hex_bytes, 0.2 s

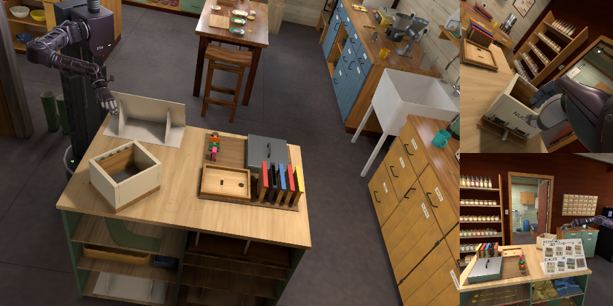R -371 1044 1371, 21 94 -27, 58 -34 -74, 20, tips 13 23 105, 20 56 105, 5 56 105, -9 34 56, -18 33 50. Base. Camera 1327, 11 65 75, 99 -17 0

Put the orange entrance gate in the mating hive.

7F87FC7FD800800800BFA8008008008008008008008008008008008008008008008D4AE3757
